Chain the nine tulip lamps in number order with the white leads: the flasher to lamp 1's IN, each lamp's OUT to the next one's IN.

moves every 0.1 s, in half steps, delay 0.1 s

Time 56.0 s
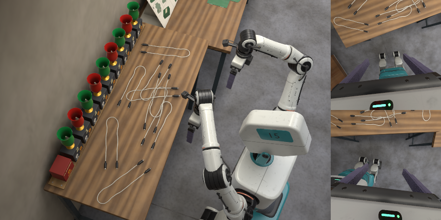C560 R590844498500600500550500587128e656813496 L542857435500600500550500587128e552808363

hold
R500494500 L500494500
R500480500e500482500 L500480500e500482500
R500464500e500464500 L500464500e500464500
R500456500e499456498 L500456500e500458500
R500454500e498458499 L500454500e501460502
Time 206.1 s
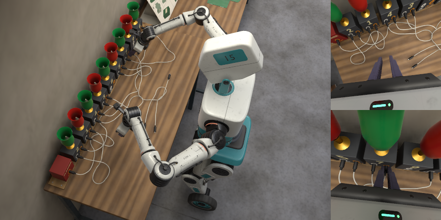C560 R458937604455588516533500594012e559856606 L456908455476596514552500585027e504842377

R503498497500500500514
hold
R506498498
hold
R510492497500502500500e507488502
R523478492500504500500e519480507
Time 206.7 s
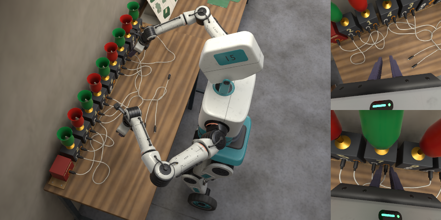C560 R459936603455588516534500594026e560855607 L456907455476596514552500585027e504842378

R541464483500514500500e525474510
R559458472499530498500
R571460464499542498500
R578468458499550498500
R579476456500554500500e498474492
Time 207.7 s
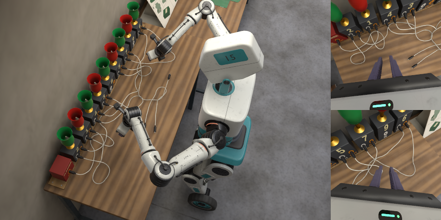C560 R496923583481588544592501538026e559842603 L456907455476596514552500585027e504842378

R579524449499566498500e455504471
R576532452498566499500e460514476
R562538460498558499500e466520480
R541542474499544498500
R521534486499526498500
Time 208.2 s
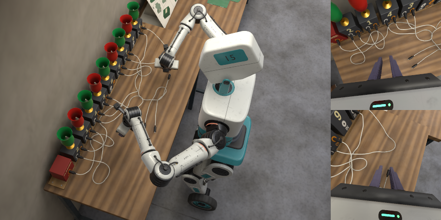C560 R515931570509588546598500481026e548846597 L456907455476596514552500585027e504842378

R509518495500510500500
R502506499
R500502500498500501500
hold
hold
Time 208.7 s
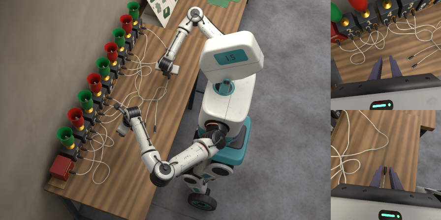C560 R517935569512588545596500473026e548848597 L456907455476596514552500585027e504842377

R500528500
R500554500502500499500
R500554500
R500540500
R501524502
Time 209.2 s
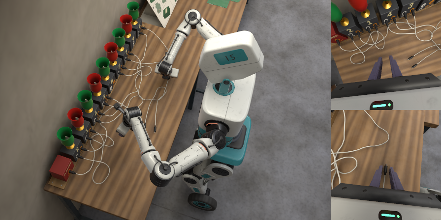C560 R517944569513588545596500473026e545853596 L456907455476596514552500585027e504842377

R500510500500500500474
hold
R499500498
hold
R500500500
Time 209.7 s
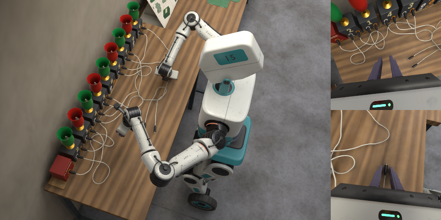C560 R517947569513588546596500473026e544855596 L456907455476596514552500585027e504842377

hold
R500496500
R498476499500496500500
R493452496500492500500e509466502
R475432486500480500500e502458491
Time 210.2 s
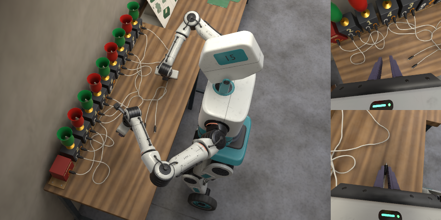C560 R517945569512588546597500474013e545853596 L456907455476596514552500585027e504842377

R456422475499464498500e495454483
R436430464499452498500
R421448455500446500500
R412466450500444500500
R405478449500442500500
